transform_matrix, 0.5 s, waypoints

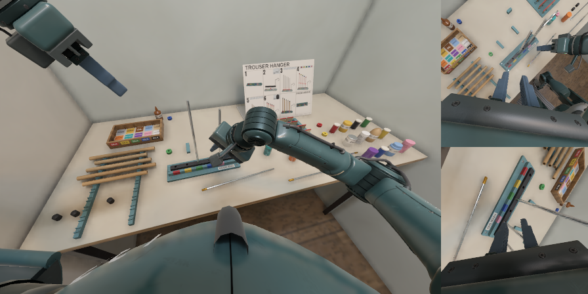R 427 28 940, 40 43 -81, 30 78 55, 26. L 385 224 1166, 33 -28 -90, -64 -77 0, 24. Base. Head 3 46. Camera 110 4 1288, 70 3 -72, 5 -100 0
right matrix: -0.867 0.296 0.400 0.427 0.462 0.779 0.425 0.028 -0.186 0.554 -0.812 0.940; gripper: 0.026
left matrix: 0.690 -0.643 0.332 0.385 -0.580 -0.766 -0.278 0.224 0.433 -0.001 -0.901 1.166; gripper: 0.024
base: 0.000 0.000 0.000
head: 0.049 0.798

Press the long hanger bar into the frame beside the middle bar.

right matrix: -0.671 0.736 0.086 0.403 0.680 0.566 0.466 0.039 0.294 0.371 -0.881 0.895
left matrix: 0.692 -0.641 0.333 0.385 -0.578 -0.767 -0.277 0.224 0.433 -0.001 -0.902 1.166
head: 0.052 0.796
